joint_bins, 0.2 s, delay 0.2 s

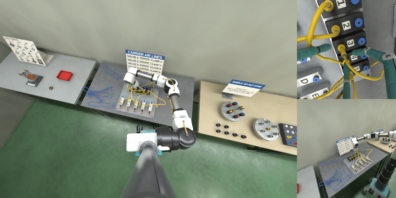R joints 77 3 -89 68 -115 94 -54, 554 80 115, 13 -22 -97, 49 -83 26, 44, tips 0 -46 199, 18 10 199, -16 10 199. Torso joints 503. Base. Head -2 69. Camera 34 -6 1142, 36 -1 -93, -4 -100 0

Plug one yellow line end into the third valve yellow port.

125 135 134 130 135 123 122 66 128 128 128 128 128 128 128 128 128 128 128 128 128 128 128
